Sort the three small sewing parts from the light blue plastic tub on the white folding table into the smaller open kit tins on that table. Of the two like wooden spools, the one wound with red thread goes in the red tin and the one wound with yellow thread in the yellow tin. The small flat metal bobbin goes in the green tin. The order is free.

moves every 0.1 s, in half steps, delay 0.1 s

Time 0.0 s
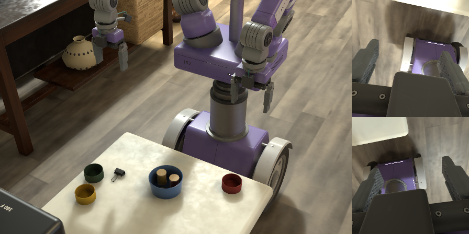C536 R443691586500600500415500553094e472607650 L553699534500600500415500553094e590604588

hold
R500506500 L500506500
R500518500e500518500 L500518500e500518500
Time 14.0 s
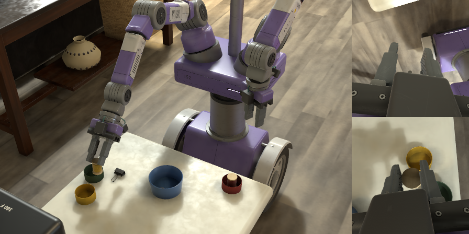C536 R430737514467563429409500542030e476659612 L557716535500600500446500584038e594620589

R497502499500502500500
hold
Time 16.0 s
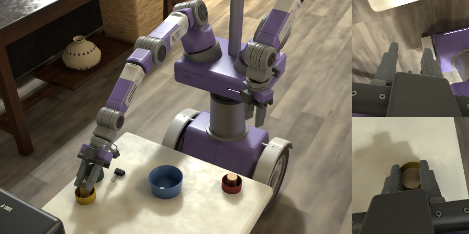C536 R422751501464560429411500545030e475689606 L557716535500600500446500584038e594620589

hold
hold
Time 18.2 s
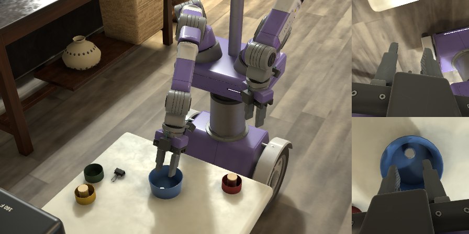C536 R486746512480593469415500553038e510666600 L557716535500600500446500584038e594620589

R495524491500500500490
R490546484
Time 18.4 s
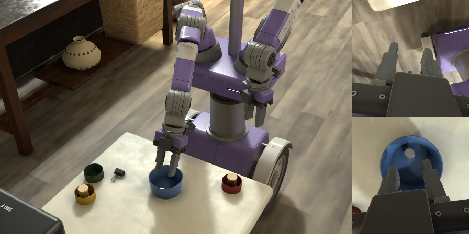C536 R486746512480593469415500553038e510666600 L557716535500600500446500584038e594620589

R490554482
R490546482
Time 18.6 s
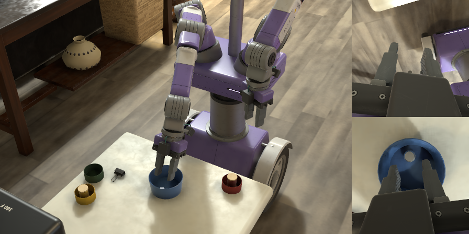C536 R485753510480593469415500553027e508676598 L557716535500600500446500584038e594620589

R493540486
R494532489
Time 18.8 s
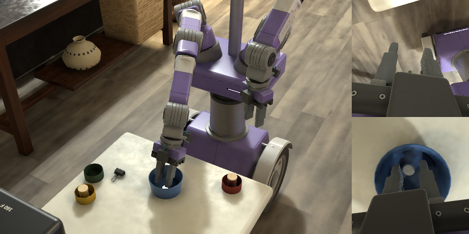C536 R484757508480593469415500553028e507680597 L557716535500600500446500584038e594620589

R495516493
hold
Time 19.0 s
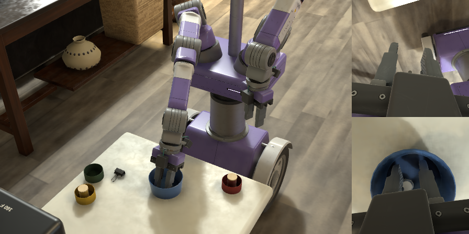C536 R484760507480593469415500553028e506686597 L557716535500600500446500584038e594620589

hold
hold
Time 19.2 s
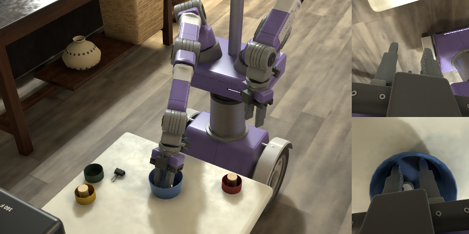C536 R483761507480593469415500553028e505687597 L557716535500600500446500584038e594620589

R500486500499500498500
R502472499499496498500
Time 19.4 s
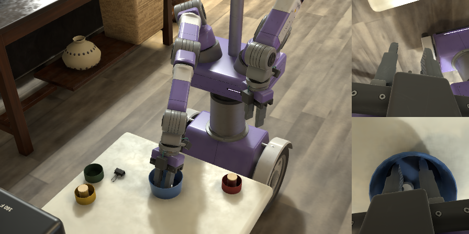C536 R483761507480593469415500553028e505687597 L557716535500600500446500584038e594620589

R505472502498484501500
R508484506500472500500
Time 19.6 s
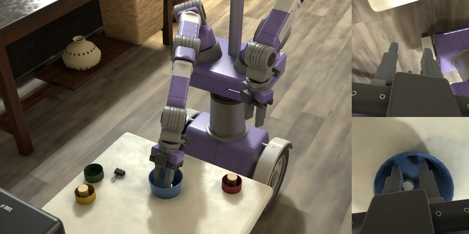C536 R484757507482593468414501551028e505684597 L557716535500600500446500584038e594620589

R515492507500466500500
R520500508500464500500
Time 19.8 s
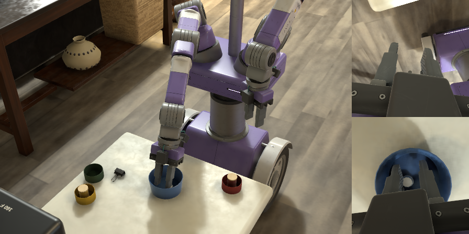C536 R485756508487593465407500537028e504676598 L557716535500600500446500584038e594620589

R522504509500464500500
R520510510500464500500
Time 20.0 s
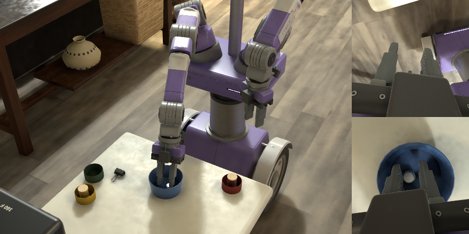C536 R487756508490593464404500527028e504674598 L557716535500600500446500584038e594620589

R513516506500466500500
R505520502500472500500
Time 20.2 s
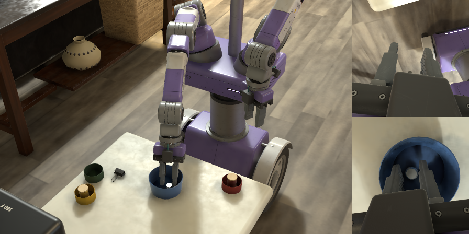C536 R489757509495593463401500513028e502672599 L557716535500600500446500584038e594620589

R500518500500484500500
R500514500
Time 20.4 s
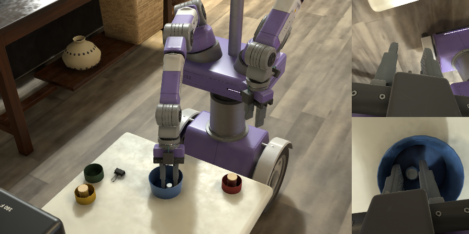C536 R489760509499593462400500503028e499674599 L557716535500600500446500584038e594620589

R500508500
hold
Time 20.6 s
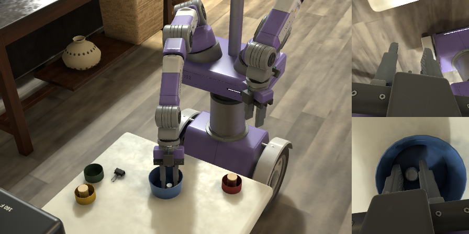C536 R490761509499593462400500503028e499675599 L557716535500600500446500584038e594620589

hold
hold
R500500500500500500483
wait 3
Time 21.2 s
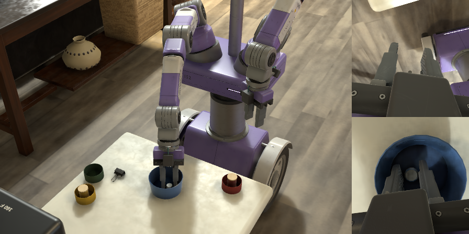C536 R489761509499593462400500503028e499675599 L557716535500600500446500584038e594620589

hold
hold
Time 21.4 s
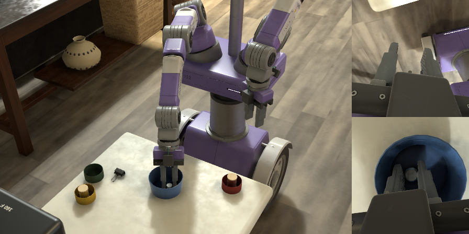C536 R489761509499593462400500503020e499675599 L557716535500600500446500584038e594620589

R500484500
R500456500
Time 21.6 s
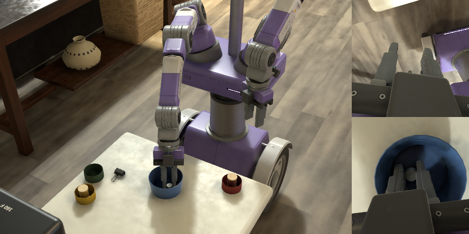C536 R489761509499593462400500503020e499674599 L557716535500600500446500584038e594620589

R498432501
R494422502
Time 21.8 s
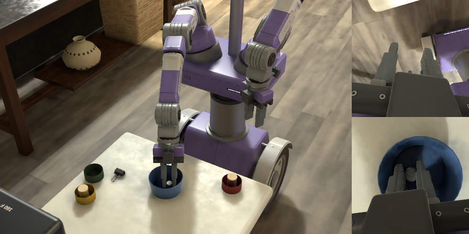C536 R489756509499593462400500503020e499671599 L557716535500600500446500584038e594620589

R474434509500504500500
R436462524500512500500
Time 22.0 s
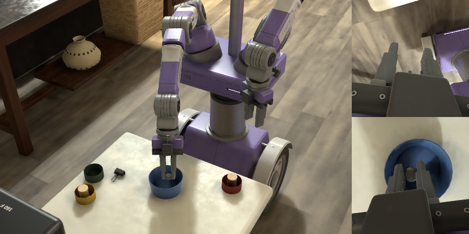C536 R489748509499592462400500503020e499666601 L557716535500600500446500584038e594620589

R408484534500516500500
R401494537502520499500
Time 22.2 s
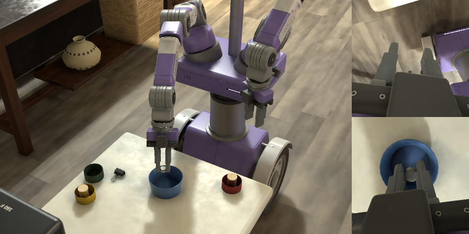C536 R482743512497592462400500508020e496661603 L557716535500600500446500584038e594620589

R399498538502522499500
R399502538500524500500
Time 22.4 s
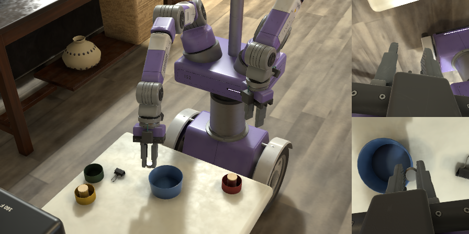C536 R469742517494593463401500517020e489658606 L557716535500600500446500584038e594620589

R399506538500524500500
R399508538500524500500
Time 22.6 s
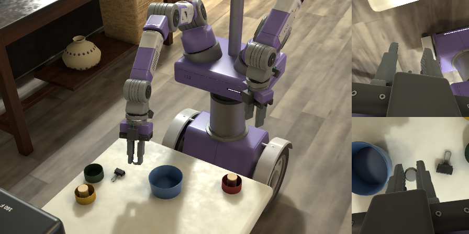C536 R460742520491593463403500524020e486658607 L557716535500600500446500584038e594620589

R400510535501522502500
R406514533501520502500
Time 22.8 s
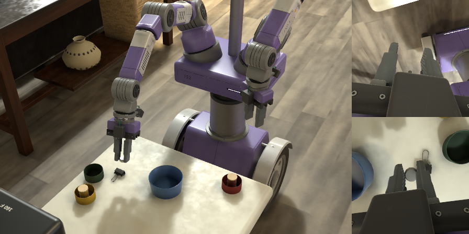C536 R446743526487593465406500535020e480659609 L557716535500600500446500584038e594620589

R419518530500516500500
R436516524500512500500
